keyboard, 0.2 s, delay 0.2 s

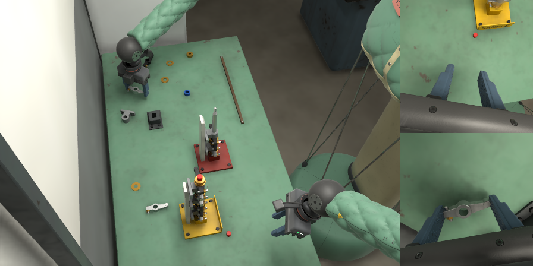R -243 1186 1040, 0 100 0, 90 0 -43, 73. L 210 1041 430, -41 91 7, 15 0 99, 40. Base. Camera 1981, 0 82 58, 100 0 0

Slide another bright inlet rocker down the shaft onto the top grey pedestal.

R> d21 r30 s33 q11 x8
